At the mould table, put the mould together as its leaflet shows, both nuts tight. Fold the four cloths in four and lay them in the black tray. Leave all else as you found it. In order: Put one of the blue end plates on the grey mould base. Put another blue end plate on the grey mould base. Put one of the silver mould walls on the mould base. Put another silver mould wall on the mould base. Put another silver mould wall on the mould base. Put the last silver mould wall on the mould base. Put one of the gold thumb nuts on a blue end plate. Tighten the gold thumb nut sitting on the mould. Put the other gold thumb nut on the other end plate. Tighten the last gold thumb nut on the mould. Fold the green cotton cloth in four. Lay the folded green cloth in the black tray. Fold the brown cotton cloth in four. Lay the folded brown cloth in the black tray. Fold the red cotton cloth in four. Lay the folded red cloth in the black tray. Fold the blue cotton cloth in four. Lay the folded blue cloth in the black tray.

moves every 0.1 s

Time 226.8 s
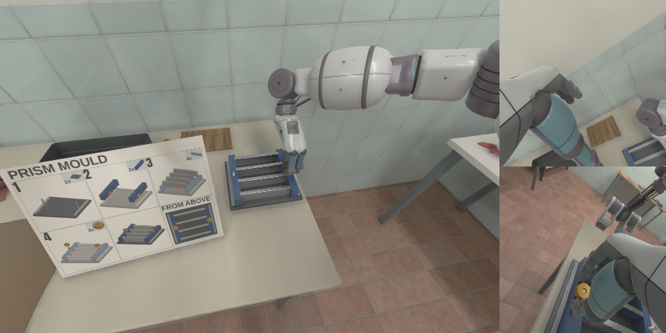C549 R533625361498600500518500402034t522531653i530585655m505585654e613536328 L491496364500600501519501402119t522514652i530370654m506370654e404503309 E489549

R500500501500466498500
R499500501500471498500
R499501500500477499500e488497506
R499500500500482499500
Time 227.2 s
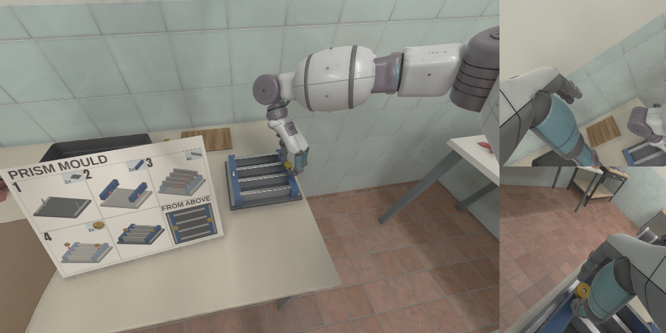C549 R533625361499600500553500416034t522531653i530585655m505585654e606534332 L491496364500600501519501402119t522514652i530370654m506370654e403503309 E489549

R500500500501489499500
hold
hold
hold
Rt499502500i500497500m500498500
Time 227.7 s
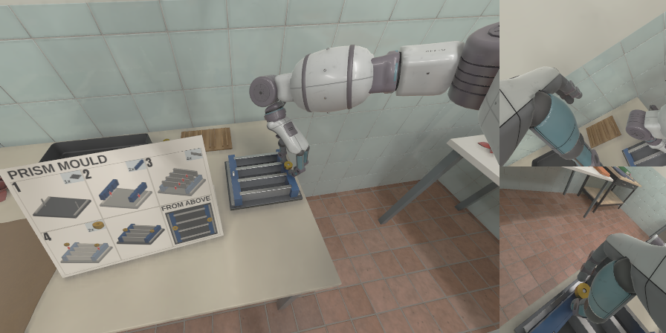C549 R533625361500600500559500419034t522531653i530585655m505585654e605534332 L491496364500600501519501402119t522514652i530370654m506370654e403503309 E489549

Rt499504500i500495500m500496500
Ri500495500m500496500
Rt500503500i500495500m500496500
Rt500503500i500495500m500496500
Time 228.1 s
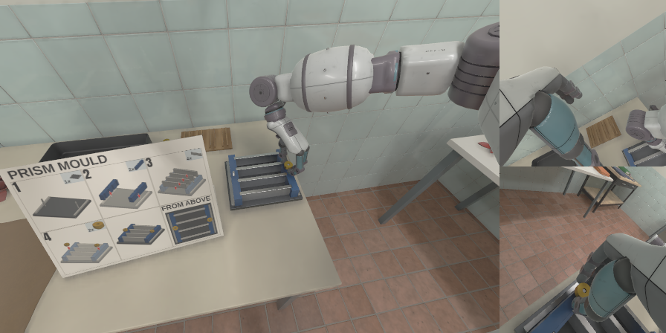C549 R533625361500600500559500419025t521534653i530579655m505581654e605533332 L491496364500600501519501402119t522514652i530370654m506370654e403503309 E489549

Rt500498500i500495500m500496500
Ri500500499m500496500
Ri500501499m500496500
Rm500496500
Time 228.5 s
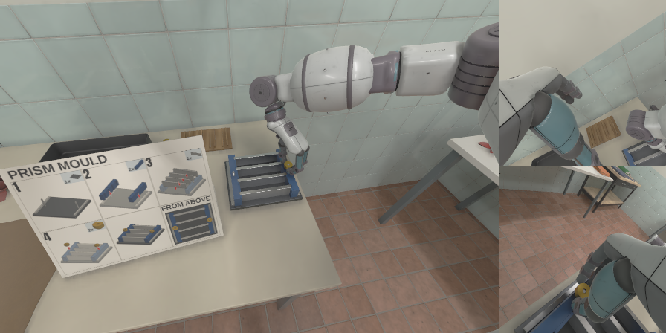C549 R533625361500600500559500419025t521532653i530579654m505576654e605533332 L491496364500600501519501402119t522514652i530370654m506370654e403503309 E489549

Ri500501500m501500500
Rt501509499i500495499m501498499
Rt502519496i500488497m501495498
Rt502523494i499486496m500493497
Rt501516496i499490497m500494498
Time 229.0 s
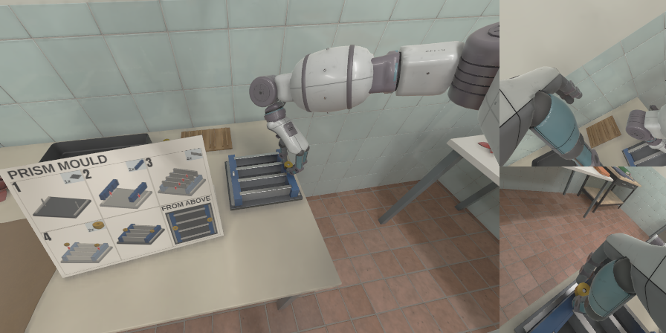C549 R533625361500600500559500419020t521536653i530577654m506576654e605534332 L491496364500600501519501402119t522514652i530370654m506370654e403503309 E489549

Rt502517496i499489497m500493498
hold
Rt502517495
hold
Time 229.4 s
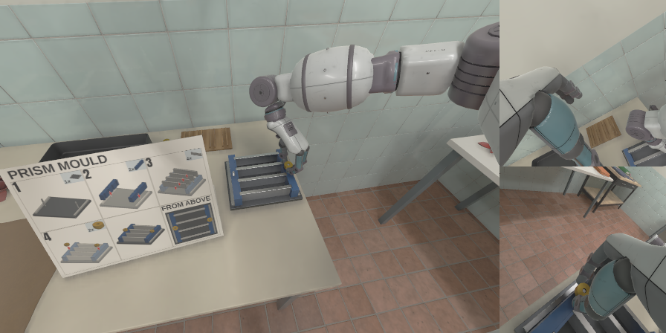C549 R533624361500600500559500419019t521536653i530577654m506575655e605533333 L491496364500600501519501402119t522514652i530370654m506370654e403503309 E489549

hold
Rt501519495i500488496m501493497
Rt501519494i500487496
R500500500500505500500t502520494
R500500500500511500500m500492497
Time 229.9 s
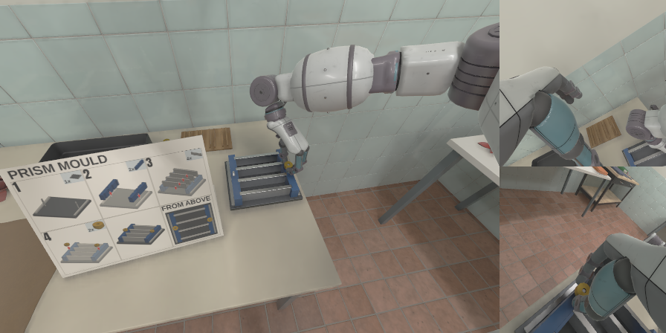C549 R533625361500600500556500417019t522536653i531576654m506575655e605534332 L491496364500600501519501402119t522514652i530370654m506370654e404503309 E489549

R501500500500516500500t502521494e506501497
R501500500500520500500t502521493i499487495m500492496
R500500499500524500500t502523493i499486495m501492496
R500500499500528500500t502525492i499485495m501491496e516504492
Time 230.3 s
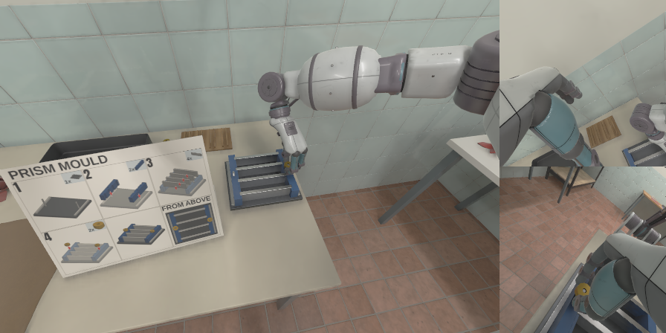C549 R533625361501600500529500404018t522537653i531575654m506575654e608535331 L491496364500600501519501402119t522514652i530370654m506370654e403503309 E489549

R500500499500531501500
R500500499500533501500e522503488
R500500498500534501500
R500500498500534501500e525502485
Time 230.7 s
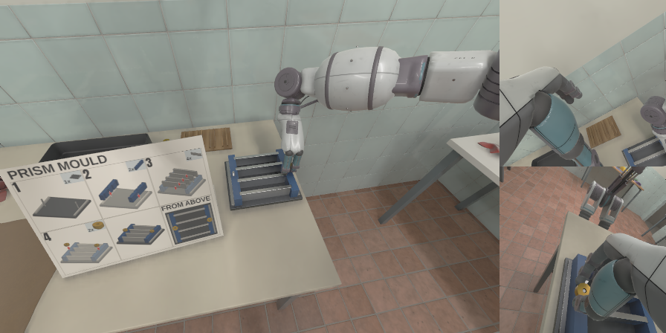C549 R533625361501600501483501401018t521536653i531575654m506575654e616536327 L491496364500600501519501402119t522514652i530370654m506370654e403503309 E489549

R500500498500534501500
R500500498500533501500
R499500498500533501500e526501481
R499500498500534501500
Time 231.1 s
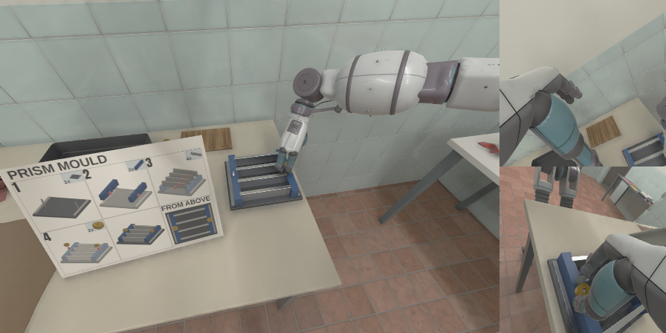C549 R533625361501600500441501419018t521536653i531575654m506575654e626537320 L491496364500600501519501402119t522514652i530370654m506370654e403503309 E489549

R499500498500534501500
R499500498500534501500e526499478
R499500498500533501500
R499500498500533501500
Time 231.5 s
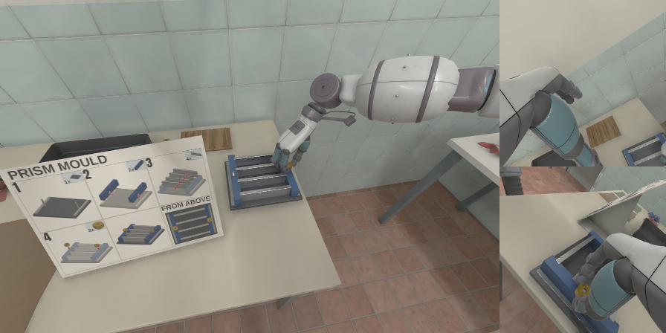C549 R533625360501600500411500455018t520536653i531574654m506575654e636536311 L491496364500600501519501402119t522514652i530370654m506370654e403503309 E489549

R498500498500531501500e521496479
R498500498501528501500t504525492i498487495
R498500498501524501500
R498500498501520501500
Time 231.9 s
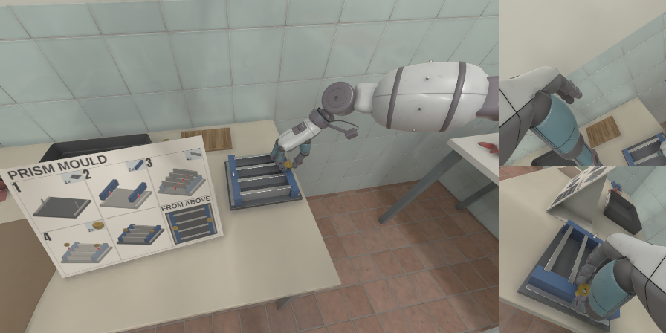C549 R532625360500600500400500491018t521536653i530575654m505575654e644535304 L491496364500600501519501402119t522514652i530370654m506370654e403503309 E489549

R498500499500516500500
R498500499500512500500e504494495
R499500498500507500500
R499500498501503500500
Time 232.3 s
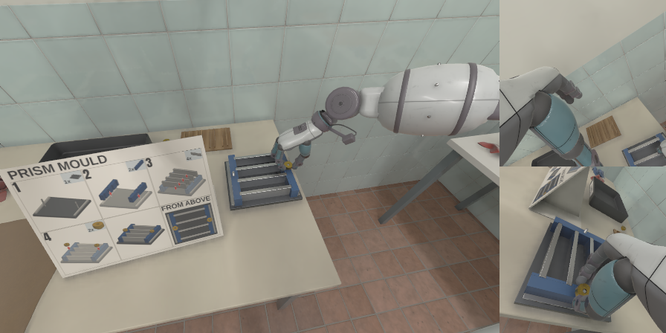C549 R532625360500600499400500507018t521536653i530575654m505575654e646533301 L491496364500600501519501402119t522514652i530370654m506370654e403503309 E489549

hold
hold
R498500499500505500500
R498500499500511500500
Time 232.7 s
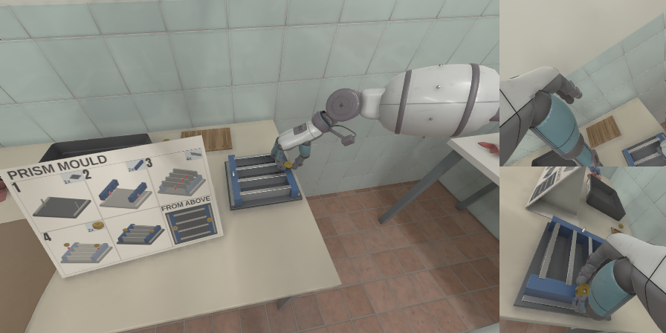C549 R532625360500600500401500512018t521536653i530575654m505575654e646533300 L491496364500600501519501402119t522514652i530370654m506370654e403503308 E489549

R498500498500516500500
R498500498500520500500
R498501498500523499500
R498501498501525499500e504501494
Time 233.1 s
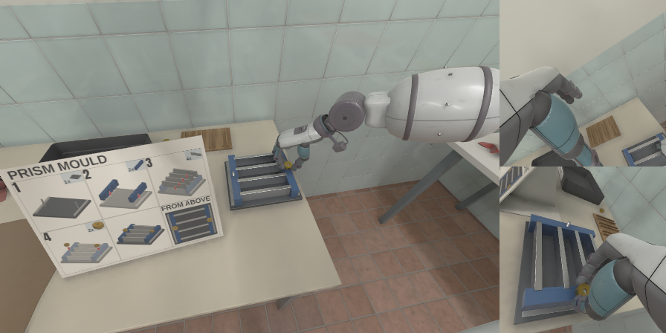C549 R532625360500600499408500540018t521536653i530575654m505575654e648531298 L491496364500600501519501402119t522514652i530370654m506370654e403503309 E489549

R498501498501527499500e508514491
R498501498500528500500e508525491
R498501499500529500500
R498501499501528499500
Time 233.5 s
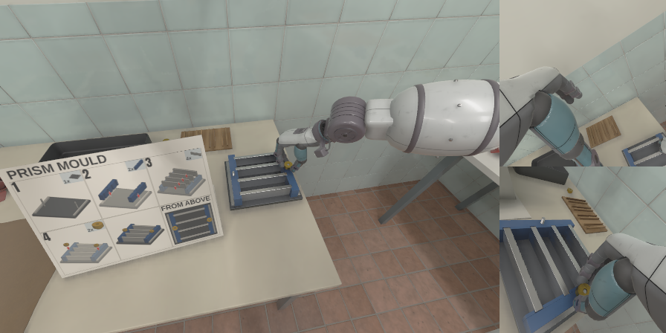C549 R532624360499600499431500572018t520536653i530575654m505575654e651537295 L491496363500600501519501402119t522514652i530370654m506370654e403503309 E489549

R498501499501525499500
R498501499501521499500
R499500499501517500500
R499500499501514499500
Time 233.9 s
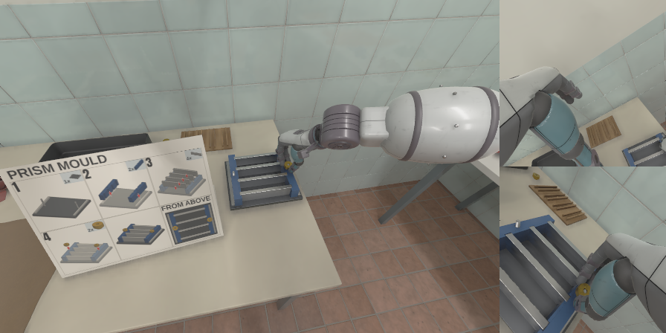C549 R532624361499600500453500588018t520537653i530575654m505576654e650540296 L491495363500600501519501402119t522514652i530370654m506370654e404503308 E489549

R499500499500510499500
hold
hold
R499500499
